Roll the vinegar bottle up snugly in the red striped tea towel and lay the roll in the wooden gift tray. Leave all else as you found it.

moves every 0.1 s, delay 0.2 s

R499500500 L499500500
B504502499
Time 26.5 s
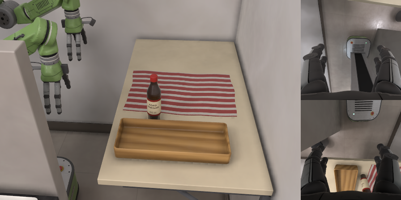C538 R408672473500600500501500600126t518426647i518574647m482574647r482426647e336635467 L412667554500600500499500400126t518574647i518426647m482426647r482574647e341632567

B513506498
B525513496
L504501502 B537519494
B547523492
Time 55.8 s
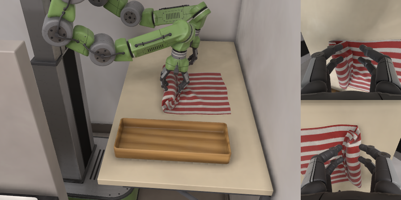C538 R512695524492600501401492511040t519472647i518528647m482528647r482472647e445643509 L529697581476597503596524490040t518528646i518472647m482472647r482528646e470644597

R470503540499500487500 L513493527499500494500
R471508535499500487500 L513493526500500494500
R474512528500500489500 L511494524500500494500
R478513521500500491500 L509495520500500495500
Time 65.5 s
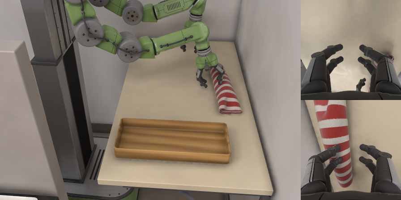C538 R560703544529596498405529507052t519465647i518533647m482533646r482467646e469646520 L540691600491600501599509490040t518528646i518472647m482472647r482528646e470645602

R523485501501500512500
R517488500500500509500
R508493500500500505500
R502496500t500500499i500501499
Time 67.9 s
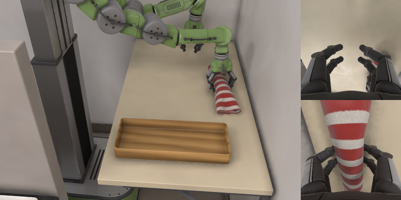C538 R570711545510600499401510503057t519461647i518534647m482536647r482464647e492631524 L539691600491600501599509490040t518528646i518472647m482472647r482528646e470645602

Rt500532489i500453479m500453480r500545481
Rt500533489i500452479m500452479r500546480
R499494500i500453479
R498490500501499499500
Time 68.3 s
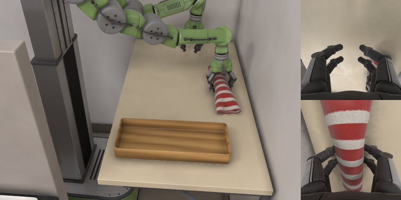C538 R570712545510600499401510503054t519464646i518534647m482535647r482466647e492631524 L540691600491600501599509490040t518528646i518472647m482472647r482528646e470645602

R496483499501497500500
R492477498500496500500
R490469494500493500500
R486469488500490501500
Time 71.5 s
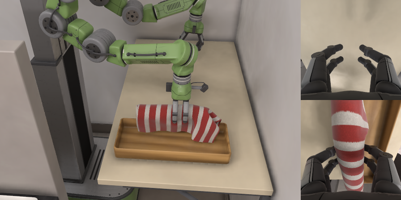C538 R517691470500600501491501400053t518464646i518533646m482535647r482467646e445634499 L540691599491600501599509490040t518528646i518472647m482472647r482528646e470645602

hold
R499497502
hold
hold
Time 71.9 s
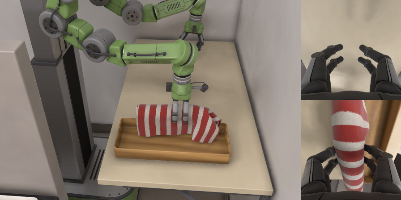C538 R517691470500600500491501400053t518464646i518533646m482535647r482467646e445634499 L539691599491600501599509490040t518528646i518472647m482472647r482528646e470645602

R499498501500500501500
hold
hold
hold
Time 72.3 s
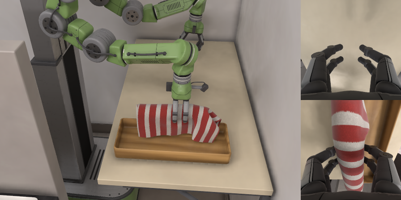C538 R517691471500600500491500400053t518464646i518533646m482535647r482467646e445634499 L539691599491600501599509490040t518528646i518472647m482472647r482528646e470645602

hold
hold
R497500498
R494504496
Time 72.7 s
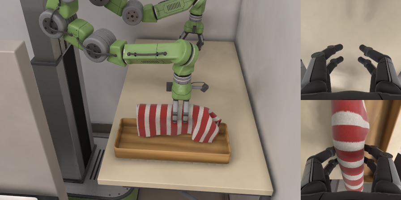C538 R517691471500600501491501400053t518464646i518533646m482535647r482467646e445634499 L539691599491600501599509490040t518528646i518472647m482472647r482528646e470645602

R490510492
R488516489
R485521485
R483523484
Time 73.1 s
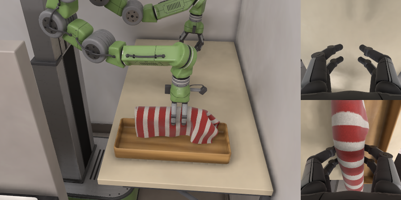C538 R515693469500600501491501400053t518464646i518533646m482535647r482467646e444635499 L539691599491600501599509490040t518528646i518472647m482472647r482528646e470645602

R484523484
R486521486
R490516489
R494512492
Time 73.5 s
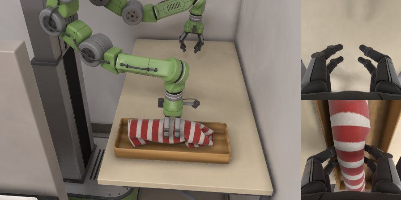C538 R509704463500600501491501400053t518464646i518533646m482535647r482467646e441639499 L539691599491600501599509490040t518528646i518472647m482472647r482528646e470645602

R497507495
R498505498499500500500i500454480m500453480r500544481
Rt500523494i500465488m500464488r500533489
Rt500506499i500490498m500488497r500509498
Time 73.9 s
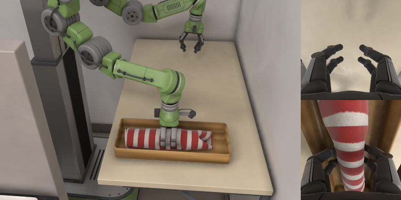C538 R506710459500600501491501400053t518464646i518533646m482535647r482467646e440641498 L539691599491600501599509490040t518528646i518472647m482472647r482528646e470645602

Rt500493501i500508501m500506500r500491501
Rt500492500i500512500m500509499r500489500
Rt500492500i500513500m500510500r500488500
R499500500i500508500m500507500r500493500
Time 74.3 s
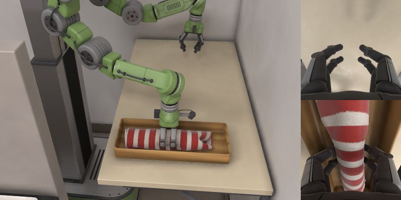C538 R506711459500600500491500400059t518461647i518535647m482537647r482463647e440641498 L539691600491600501599509490040t518528646i518472647m482472647r482528646e470645602

Rt500499500i500502500m500502500r500498500
Ri500499500r500501500
hold
hold
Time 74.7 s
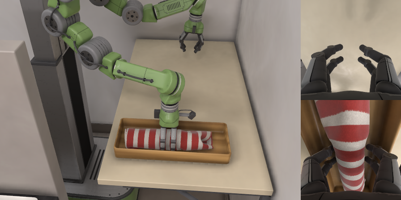C538 R506711458500600500491500400073t518456646i518545647m482544646r482456646e440641498 L539691599491600501599509490040t518528646i518472647m482472647r482528646e470645602

hold
R499495500
R499491500
R499484500
R499477501
R499467501
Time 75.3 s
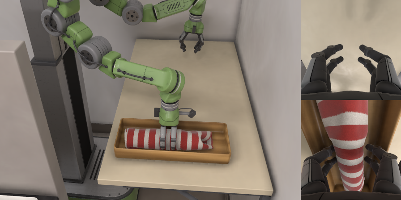C538 R506707458500600500491500400073t518456646i518544647m482544646r482456646e440640498 L539691599491600501599509490040t518528646i518472647m482472647r482528646e470645602

R499461501t500497500i500503500m500503500r500497500
R500459500t500492500i500508500m500508500r500492500
R500462500t500492500i500508500m500508500r500492500e504493498
R499471500m500506500r500494500e504498497
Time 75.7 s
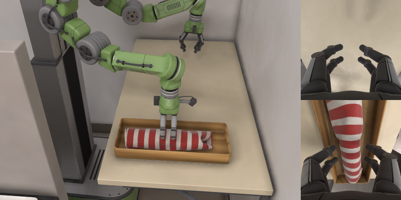C538 R506692458500600500491500400078t518453646i518547647m482547646r482453647e440635498 L539691600491600501599509490040t518528646i518472647m482472647r482528646e470645602

R499481500
R499490500
Ri500501500
hold
